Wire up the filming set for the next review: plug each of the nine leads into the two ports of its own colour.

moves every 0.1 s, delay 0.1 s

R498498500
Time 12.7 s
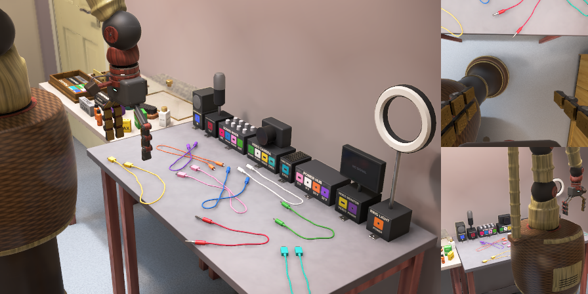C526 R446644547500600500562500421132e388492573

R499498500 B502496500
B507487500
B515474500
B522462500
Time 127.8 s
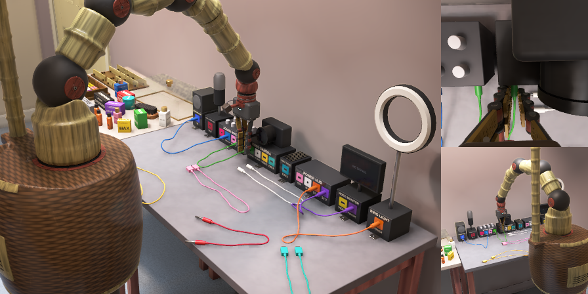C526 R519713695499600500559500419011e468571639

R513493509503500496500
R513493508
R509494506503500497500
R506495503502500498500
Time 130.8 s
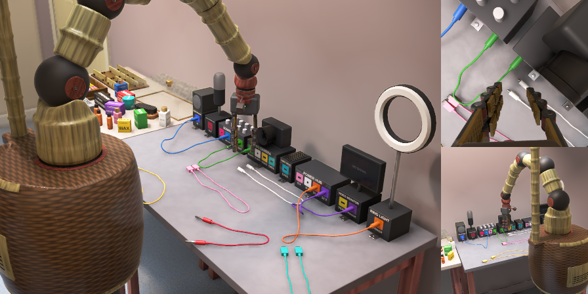C526 R518705682499600501600501498050e466559630

R511499487500455500500
R510499488500460500500
R507499491500470500500
R504499493500481500500
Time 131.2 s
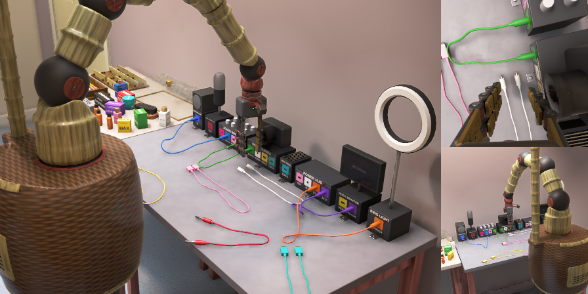C526 R522705677499600500586501550050e468559628

R502498496500491499500
hold
hold
hold
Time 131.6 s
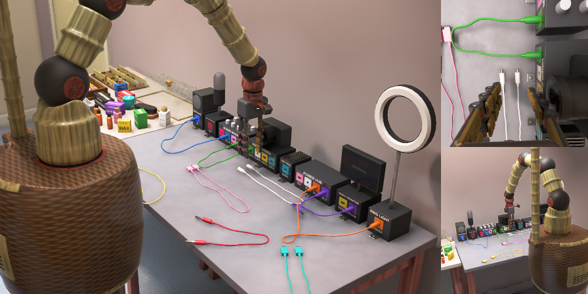C526 R523705677500600500582500557050e468559628

R501506501500501501476
R502514502500503501500
R503527503
R503534504501503500500
R501532502
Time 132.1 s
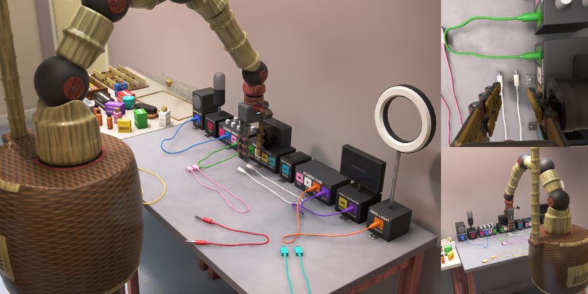C526 R524713678499600500584501555048e472567631

R501522500
R500511499
R498507497
hold
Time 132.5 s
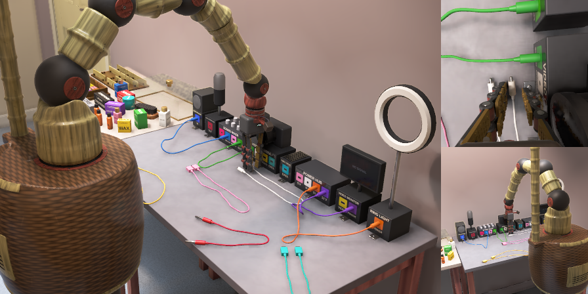C526 R524721679499600501584500554026e473572632

hold
R498504497499500500474
hold
R497503497499500501500
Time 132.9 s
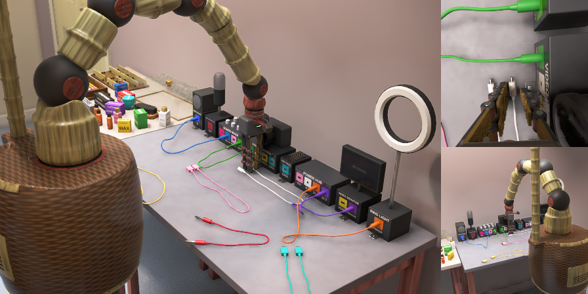C526 R525721679500600501584499553025e473572632

hold
hold
hold
hold
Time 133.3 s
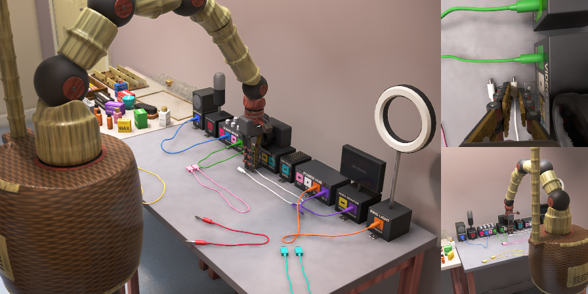C526 R525721679500600502585499553012e473571632

hold
hold
hold
hold
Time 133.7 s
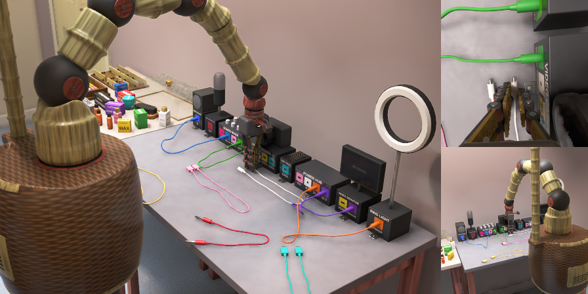C526 R525721679500600502585499553011e473571632

hold
R497503497499500501510
R497503497499500501507
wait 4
R498502496
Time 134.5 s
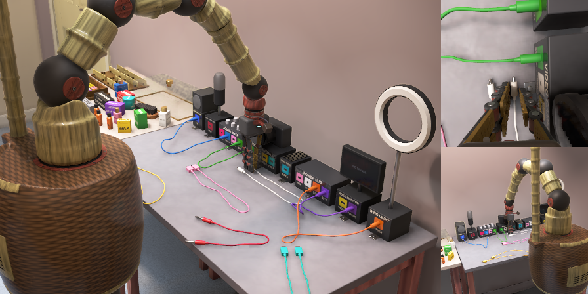C526 R525721679500600502585499553018e473571632

R498501495
R499501494
R499501494
R499502494
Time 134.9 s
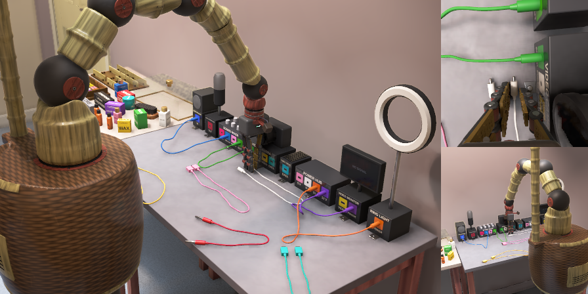C526 R525721679500600501584499554018e473571632

R499503495
R499503496500501501482
hold
R498503496
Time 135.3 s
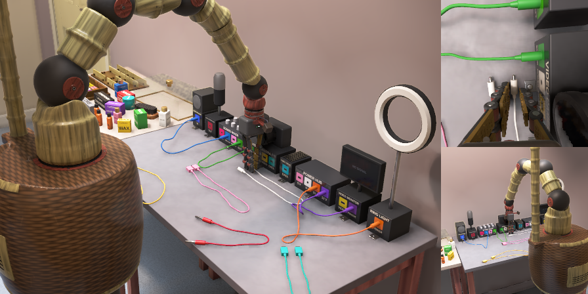C526 R525721679501600501584499554018e473571632

hold
hold
hold
hold
